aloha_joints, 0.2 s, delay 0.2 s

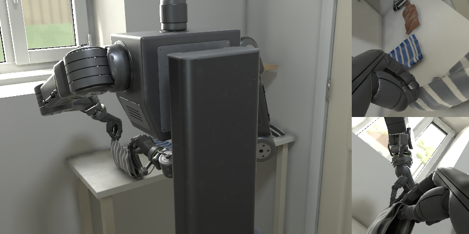R joints -1 25 -53 101 -100 -48 114, 453 -50 924, 88 15 -45, 44 8 89, 0, tips 14 32 106, 20 43 106, 7 45 108, -11 38 103, -24 40 92. L joints 69 8 -86 49 104 -49 -54, 592 -44 923, 1 -2 -100, -16 99 -2, 0, tips 12 -37 102, 17 -47 105, 3 -46 104, -11 -43 103, -24 -45 92. Torso joints 825. Base. Camera -728 484 1420, 82 -50 -29, -53 -85 -3
[1.198, 0.142, -1.509, 0.855, 1.814, -0.857, -0.934, 0.00, 0.012, -0.037, 0.102, 0.017, -0.047, 0.105, 0.003, -0.046, 0.104, -0.011, -0.043, 0.103, -0.024, -0.045, 0.092, -0.023, 0.432, -0.921, 1.758, -1.749, -0.830, 1.985, 0.00, 0.014, 0.032, 0.106, 0.020, 0.043, 0.106, 0.007, 0.045, 0.108, -0.011, 0.038, 0.103, -0.024, 0.040, 0.092, 0.825, 0.000, 0.000, 0.000]

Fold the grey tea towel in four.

[1.138, 0.250, -1.459, 0.916, 1.835, -0.832, -1.005, 0.00, 0.015, -0.050, 0.096, 0.017, -0.037, 0.101, 0.003, -0.043, 0.103, -0.011, -0.044, 0.102, -0.023, -0.045, 0.092, -0.007, 0.312, -0.947, 1.673, -1.730, -0.821, 1.915, 0.00, 0.015, 0.061, 0.094, 0.016, 0.030, 0.100, 0.004, 0.032, 0.102, -0.011, 0.038, 0.103, -0.024, 0.040, 0.092, 0.825, 0.000, 0.000, 0.000]
